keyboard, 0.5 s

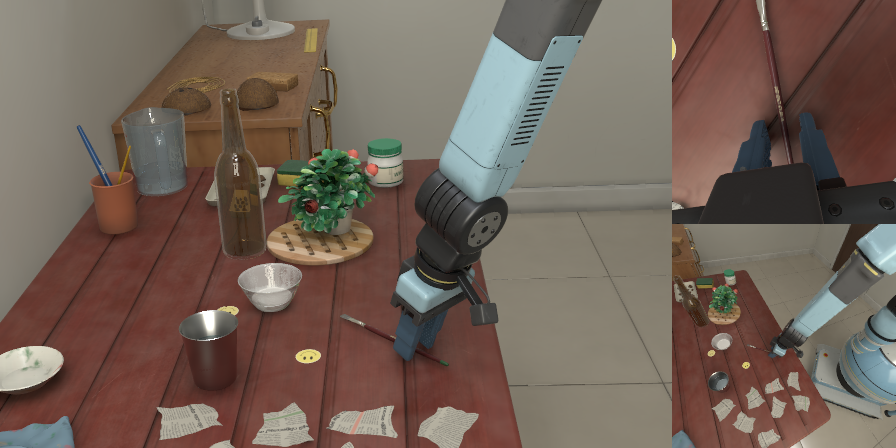R 70 618 1010, -24 94 25, 73 0 69, 30. Camera 634, -2 40 91, 100 5 0

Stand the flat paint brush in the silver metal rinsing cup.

> x30
